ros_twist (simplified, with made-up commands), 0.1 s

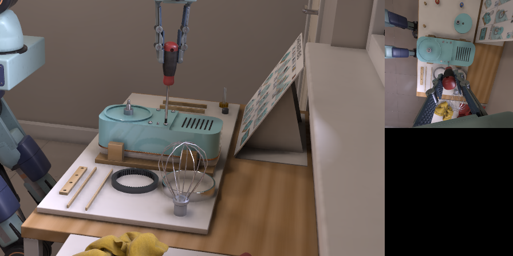R 501 -147 1023, -1 1 -100, 94 34 0, 31. Base. Camera 685 -1514 1366, -8 93 -35, 99 11 6

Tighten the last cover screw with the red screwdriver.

twist: {linear: {x: -0.008, y: 0.001, z: -0.005}, angular: {x: 0.01, y: 0.00, z: -0.79}}
gripper: {position: 0.022}
cmd_vel: {linear: {x: 0.000, y: 0.000}, angular: {z: 0.00}}
